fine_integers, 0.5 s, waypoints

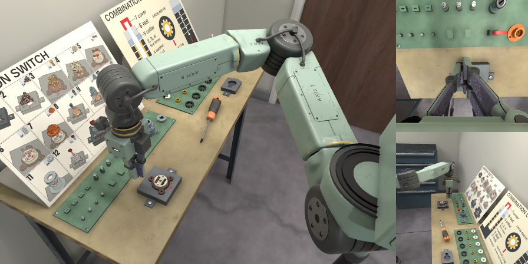R 666 0 888, 1 0 -100, -2 -100 0, 1. Base. Camera 359 332 1457, 28 -65 -71, -90 -43 4
66607,26,88799,31404,-301,123,140,0,0,0

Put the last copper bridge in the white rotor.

63749,-1153,88792,28669,-12824,19,1,6,11,4
